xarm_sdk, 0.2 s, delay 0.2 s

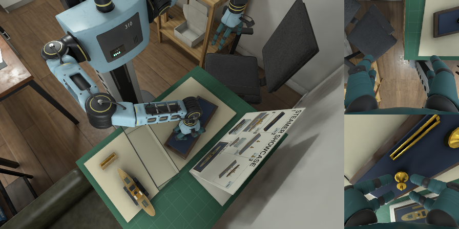R 537 -17 860, 10 -5 -99, 44 90 0, 29, tips 18 -22 109, 19 22 109, -19 22 109, -19 -21 109. L 378 366 1083, 0 0 -100, 0 -100 0, 112, tips 19 66 131, 19 -66 131, -19 -66 131, -19 66 131. Base. Camera 702 -278 1687, -32 30 -90, 69 72 0
right.set_servo_cartesian([537.3, -16.7, 859.6, -180.0, 6.2, 153.6])
right.set_gripper_position(217)
right.move_thumb(18.5, -22.4, 109.1)
right.move_index(18.6, 22.3, 109.2)
right.move_middle(-18.6, 21.9, 108.8)
right.move_ring(-18.6, -21.4, 108.7)
left.set_servo_cartesian([377.8, 365.8, 1083.1, 179.9, 0.1, 0.0])
left.set_gripper_position(850)
left.move_thumb(18.6, 66.1, 131.1)
left.move_index(18.6, -66.1, 131.0)
left.move_middle(-18.6, -66.1, 131.0)
left.move_ring(-18.6, 66.1, 131.0)
base.move(0.0, 0.0, 0.0)

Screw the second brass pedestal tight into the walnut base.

right.set_servo_cartesian([535.6, 2.2, 860.0, -179.9, 6.0, 215.8])
right.set_gripper_position(219)
right.move_thumb(18.5, -22.8, 109.1)
right.move_index(18.6, 22.2, 109.3)
right.move_middle(-18.6, 22.1, 108.9)
right.move_ring(-18.6, -21.5, 108.3)
left.set_servo_cartesian([377.9, 365.8, 1083.4, 179.9, 0.1, 0.0])
base.move(0.0, 0.1, 0.0)
